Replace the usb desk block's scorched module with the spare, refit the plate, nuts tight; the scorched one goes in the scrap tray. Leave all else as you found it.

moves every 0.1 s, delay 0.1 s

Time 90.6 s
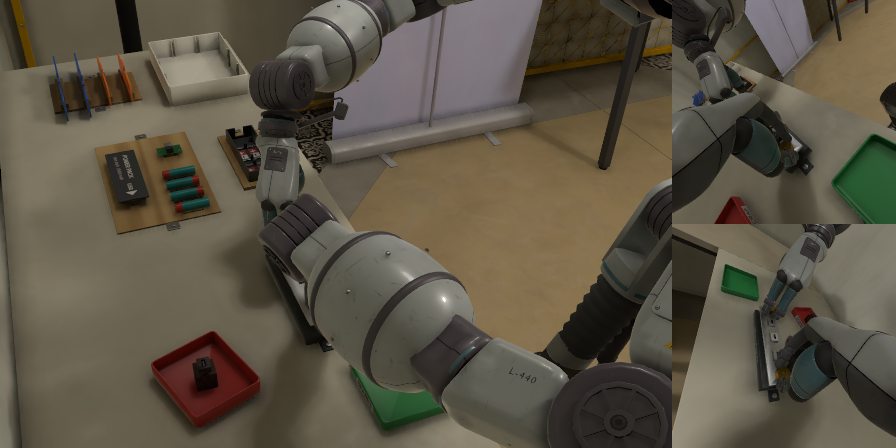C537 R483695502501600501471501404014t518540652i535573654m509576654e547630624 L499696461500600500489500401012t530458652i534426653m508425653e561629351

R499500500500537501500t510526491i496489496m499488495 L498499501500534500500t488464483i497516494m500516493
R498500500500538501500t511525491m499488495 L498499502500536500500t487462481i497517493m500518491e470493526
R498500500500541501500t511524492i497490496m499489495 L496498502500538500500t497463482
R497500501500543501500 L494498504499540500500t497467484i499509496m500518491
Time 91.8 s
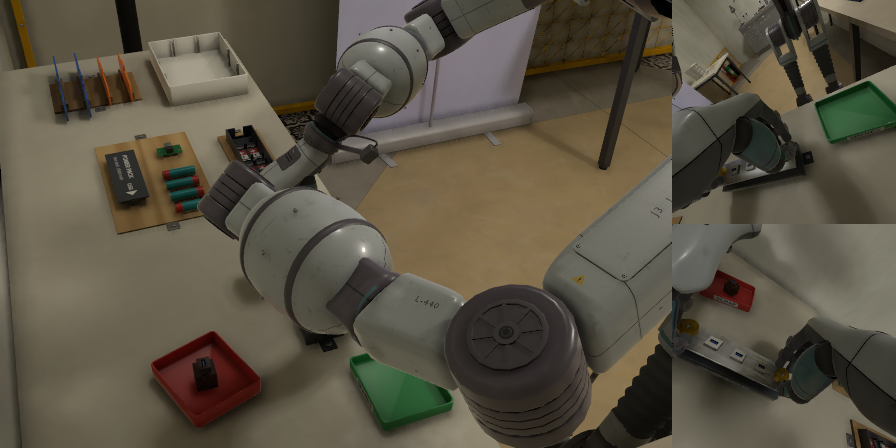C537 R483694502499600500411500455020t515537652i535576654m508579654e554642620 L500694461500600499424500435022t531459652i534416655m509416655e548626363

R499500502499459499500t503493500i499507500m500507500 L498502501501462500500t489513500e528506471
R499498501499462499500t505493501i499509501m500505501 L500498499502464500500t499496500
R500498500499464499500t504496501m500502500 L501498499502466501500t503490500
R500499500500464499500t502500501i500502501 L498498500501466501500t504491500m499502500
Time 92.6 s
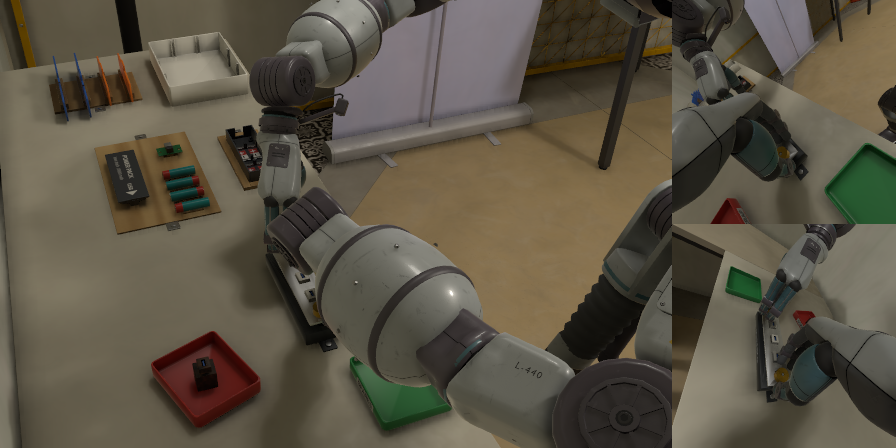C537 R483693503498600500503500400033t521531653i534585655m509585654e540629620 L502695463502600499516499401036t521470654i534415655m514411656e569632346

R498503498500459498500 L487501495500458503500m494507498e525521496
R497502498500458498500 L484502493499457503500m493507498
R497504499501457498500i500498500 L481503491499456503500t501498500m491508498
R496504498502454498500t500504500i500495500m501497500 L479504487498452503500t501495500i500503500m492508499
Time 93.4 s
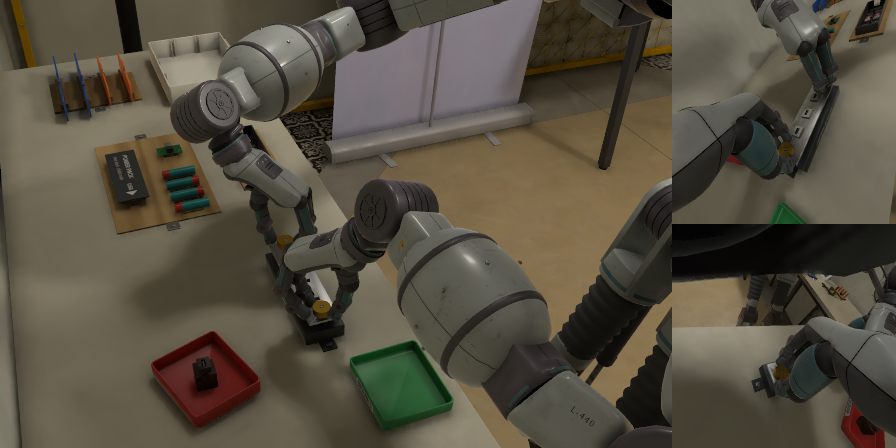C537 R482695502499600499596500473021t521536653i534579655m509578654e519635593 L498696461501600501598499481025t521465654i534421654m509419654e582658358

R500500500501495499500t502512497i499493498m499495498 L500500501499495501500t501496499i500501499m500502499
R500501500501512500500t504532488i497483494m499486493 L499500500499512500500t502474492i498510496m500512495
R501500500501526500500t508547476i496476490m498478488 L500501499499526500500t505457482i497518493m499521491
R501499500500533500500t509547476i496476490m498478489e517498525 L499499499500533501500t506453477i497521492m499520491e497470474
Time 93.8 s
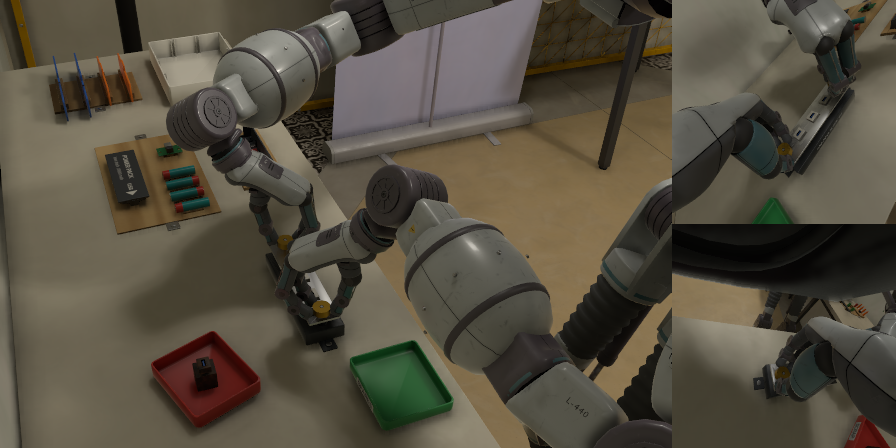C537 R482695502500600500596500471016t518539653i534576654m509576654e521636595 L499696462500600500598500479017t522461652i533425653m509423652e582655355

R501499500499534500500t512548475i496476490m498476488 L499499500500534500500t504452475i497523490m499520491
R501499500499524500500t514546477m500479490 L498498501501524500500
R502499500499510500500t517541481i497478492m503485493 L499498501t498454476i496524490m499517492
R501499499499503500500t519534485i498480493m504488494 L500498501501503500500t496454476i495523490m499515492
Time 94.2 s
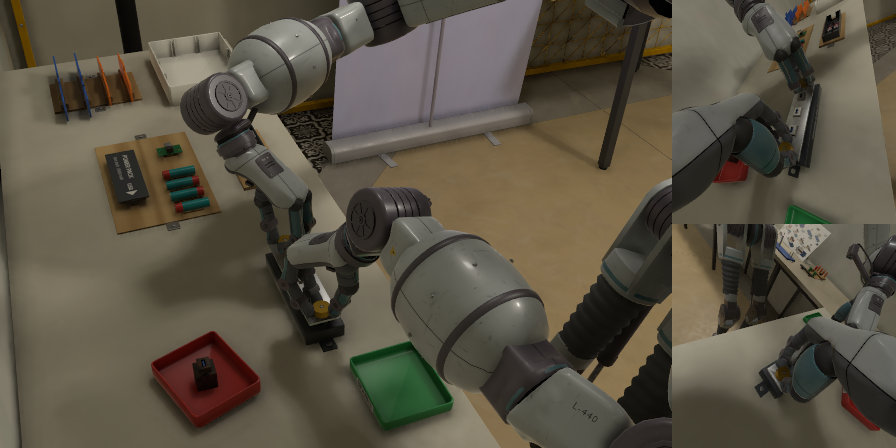C537 R482695502500600501577500437008t510545650i533576654m505571652e526635602 L499696461500600499583500444013t531459652i535424654m508427652e581646348

Rt519527490i497482494m501489494 Lt494458479i495522491m500514493
Rt518518495i495485495m500492495 Lt493461482i496521492m501512494
R503500502500508499500t519511498i495488496m500494497 L499498501500509500500t492463483i498521492m501511495
R503501502500519499500t518505500i496490497m500497498 L499499501500520500500i498520492
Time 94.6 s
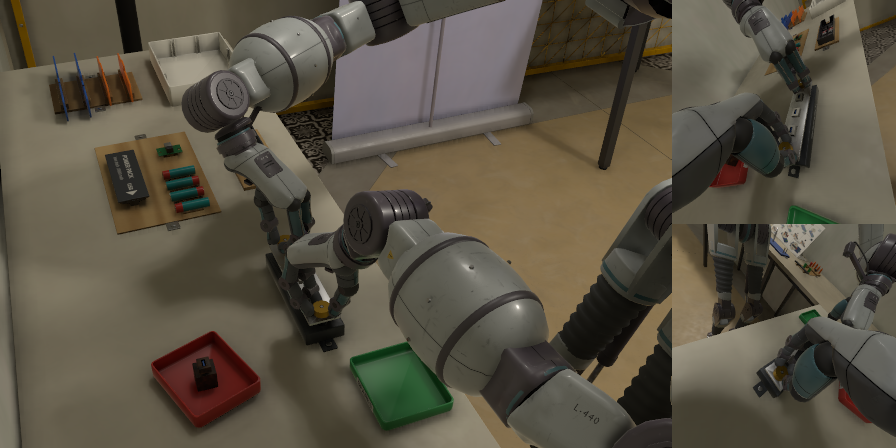C537 R482694502499600500576500435007t511546650i535577655m508572653e527635603 L499696461500600500581500442014t530459652i533423654m508426652e580645348

R502502503500526500500t515501501i498494498m500501500 L500499502500527500500t490464484
R502504504500529500500t509500501i499495499 L498498500500530500500t490466485i497517494
R502507504499530499500t504498501e521493526 L497498500501531500500i498514495m500515493
R501507503499531499500t504499501i500496499 L497498500501531500500t488468486
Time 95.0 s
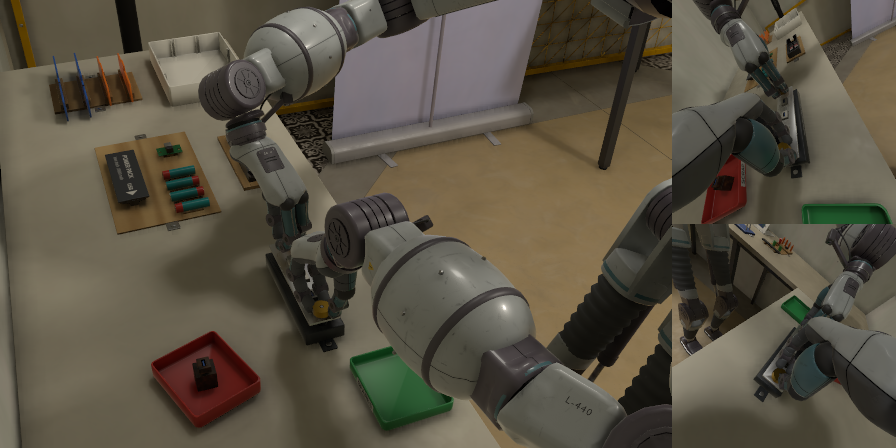C537 R482693502499600501545501411005t517548650i533575654m508573653e534632613 L499696462500600499553500415011t531456652i533426653m508423653e574636345

R501507502499532499500t506500501 L497498500500532499500t485470486
R501507502499532500500t507500501m500499499 L493498498500533500500t496475489i498507497m499514494
R501506502499523500500t508497502i499499499m500501500 L492497498500524500500t497491497i499500500m499507498
R501506502499511499500t509489503i499505500m501506501 Lt499509503i501495502m500499500
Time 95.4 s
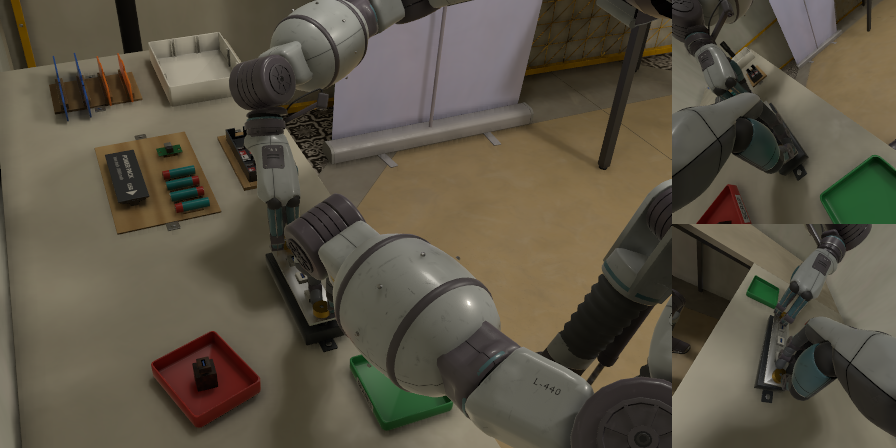C537 R482693502499600500502500400003t513550649i534574654m508572653e541629621 L500696462499600500509500400000t534443647i532435650m508424653e567632347

R501506501500503499500t508483504i500510501m501511502
Rt508482504i500510501m501511501 Lt496511503i501498500m501498499
Rt507481504i500507500 Li500499500m500499500
Rt507481504i500503500 Lt494509502i500498499m500498500
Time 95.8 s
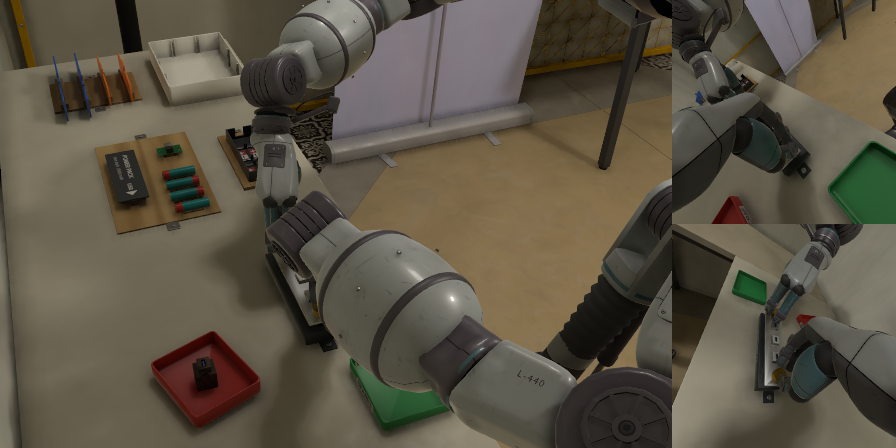C537 R482693502499600500497500400026t519537652i534584655m509584654e542629621 L500695462500600500505500400003t537449649i534429652m509421653e566631348

Rt502493501 L496500499500501500500t491515503i500493500m500494500
Rt499501500 Lt486522504i500487502m500493501
Rt498504500 Lt483524504
Rt498504500 Lt484517502m500499501
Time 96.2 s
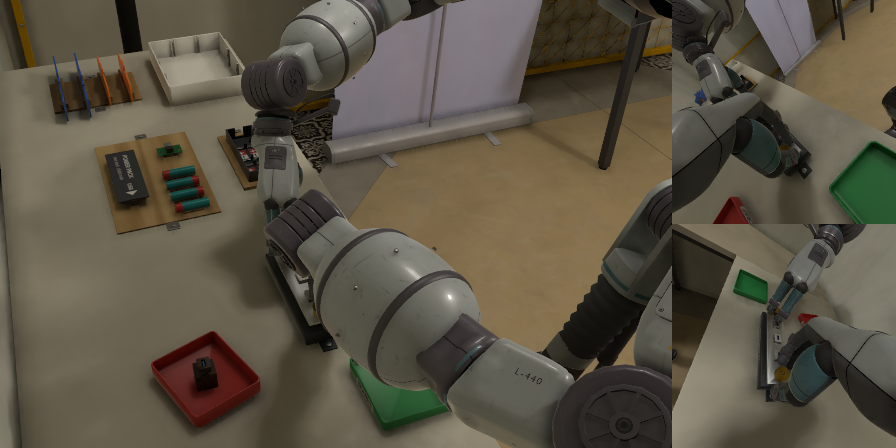C537 R483694502500600500497500400036t523528654i533584654m509586654e542629621 L499695462500600500505500400029t527467652i534419653m509416653e566631348

Ri501503501 Lt495502501i500498501m500498501
R500500500i501504501 Lt501494500
R500499500 L500500500
R500497500i501504501 L500498500t503496500m500497502e499495499
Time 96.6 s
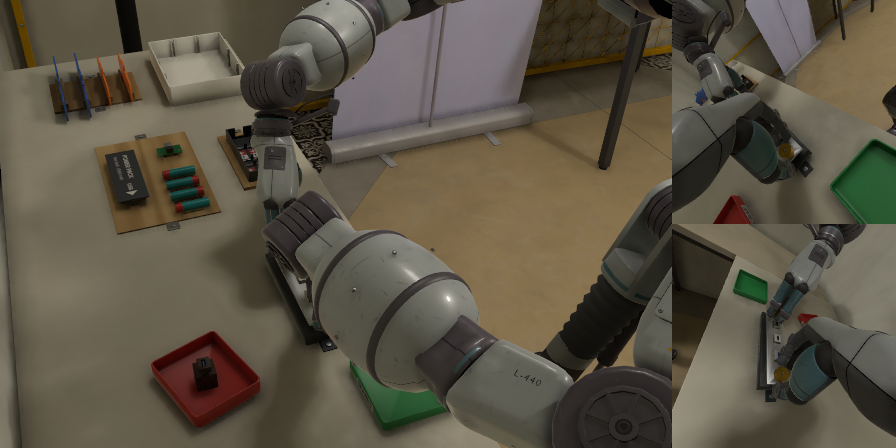C537 R482694502500600500497500400033t521531654i534584654m509586654e542629621 L499695462500600500505500400036t519472654i534415655m509416654e566631348

R500494499 L500495500
R500491499i500503501 L500491500t501499500m500497501
R500489500i499499500 L501489500m500500499
R500485501 L500485500m500501499
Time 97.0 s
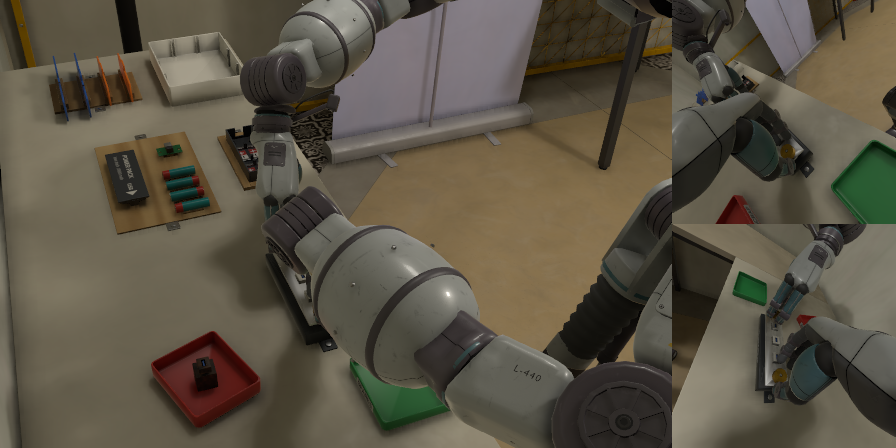C537 R483691502500600500497500400035t521531654i534588655m509586654e542628622 L499692462500600500505500400035t521469654i534415655m509413655e565629347

R500480503500501501500t500497499i500501499m500503500 L503477497501497501500t500504500i500496500m500498500
R500474506500502502500t500493499i500506499m500507500 L507468493502492503500t500507500i500493500m500494500
R501469514499503505500t500490500i500509500m500509501 L514465485503485507500t500510500i500490500m500491500
R502469524499505509500t500489500i500511500m500510500 L522469477505479510500t500511500i500489500m500490500
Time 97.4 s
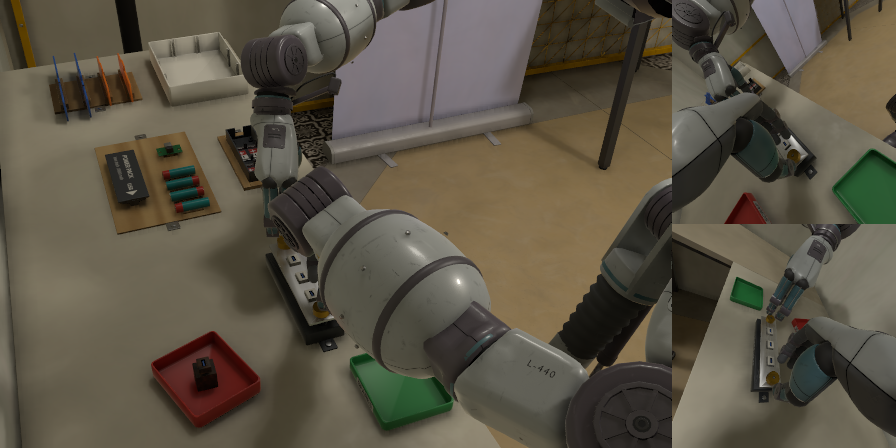C537 R482681504497600500495500400044t521526653i534590654m509591654e544621626 L500681460496600502513502401044t521474654i534410655m509409655e572624340

R502473533498508513500t500490500i500509500m500509500 L527475473506475512500t500509500i500491500m500491500
R502477538498510515500 L528481473506474513500
R502484540498509515500 L526488474506474513500
R501489538498509515500 L524492476506475512500
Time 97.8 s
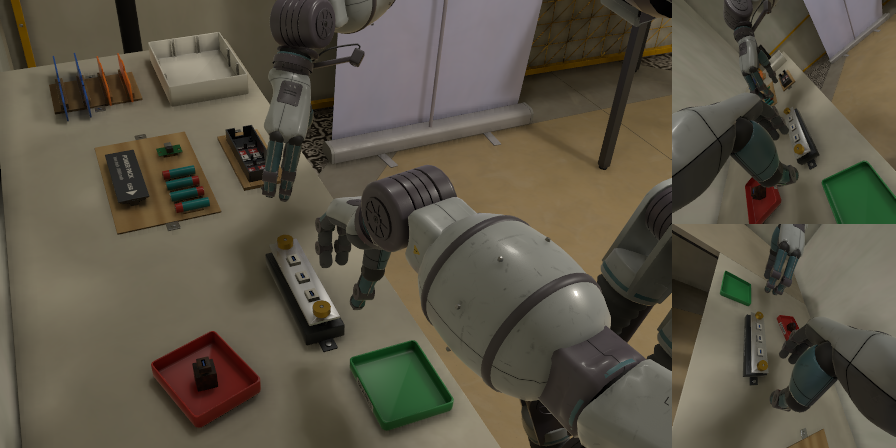C537 R482670519477597499483495402065t521515653i534601655m510601654e558600641 L511671448477597505547515413065t521484654i534399655m509399655e599624326

R500493532498508513500 L520495479505479511500
R501495523499505509500 L515497483504484509500
R500498514499503505500 L509499489502489505500
R499501506 L504501495501495502500
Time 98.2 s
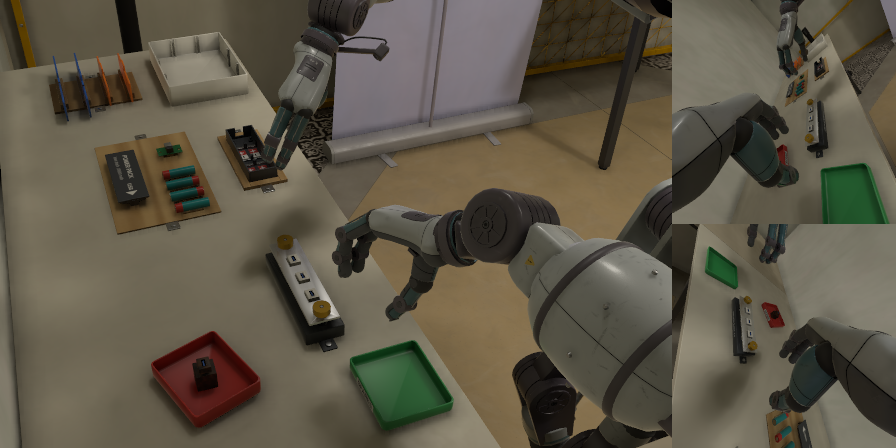C537 R482666531461592499474489404066t521515653i534601655m510601654e567582647 L518668440462593504566530431065t521485654i534399655m509399655e618628323

hold
R499501500501500500500
L499501500499500500500
hold
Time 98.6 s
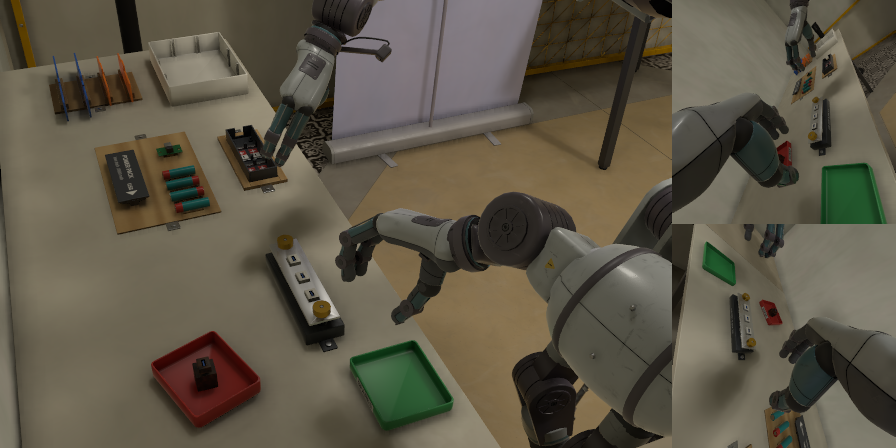C537 R482667532461592500474488404066t521515653i534601655m510601654e567581647 L518668439461592503568531433065t521485654i534399655m509399655e619628323

hold
hold
hold
hold
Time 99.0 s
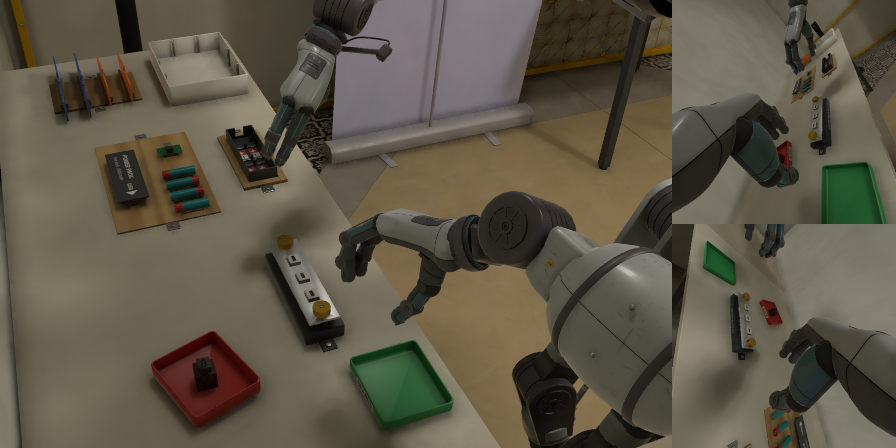C537 R482667532461592500474489404066t521515653i534601655m510601654e567581647 L518668439461592503568530433065t521485654i534399655m509399655e619628323

hold
hold
hold
hold
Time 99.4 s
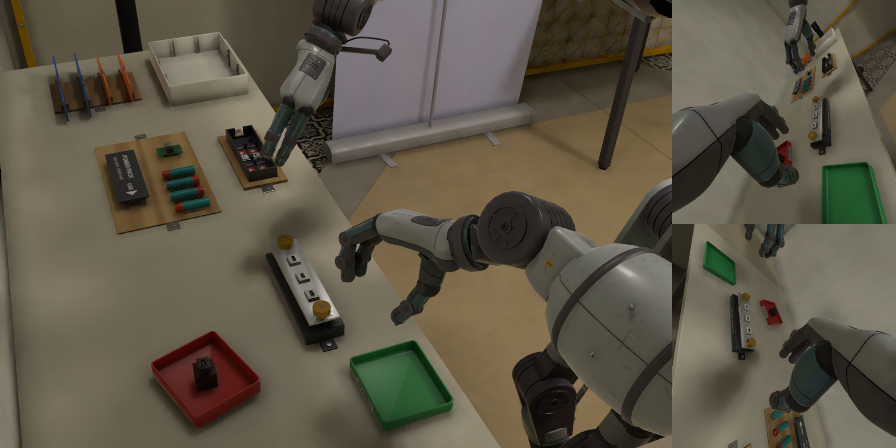C537 R482667532461592500474489404066t521515653i534601655m510601654e567581647 L518668439461592503568530433065t521485654i534399655m509399655e619628323

hold
hold
hold
hold
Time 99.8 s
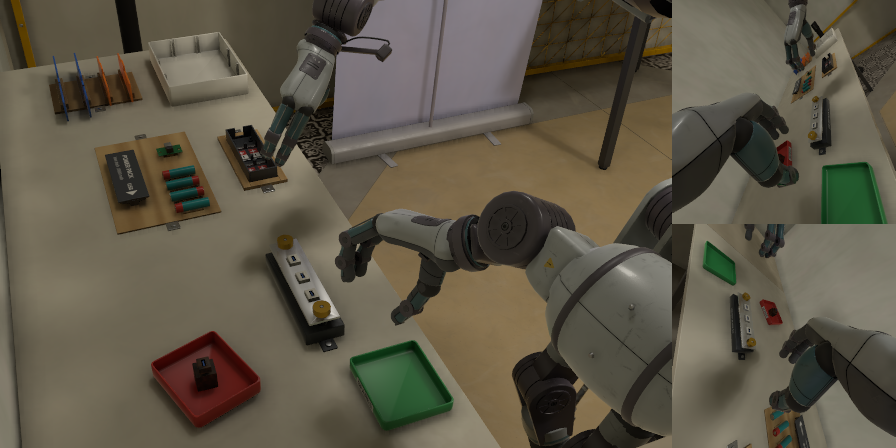C537 R482667532461592500474489404066t521515653i534601655m510601654e567581647 L518668439461592503568530433065t521485654i534399655m509399655e619628323

done
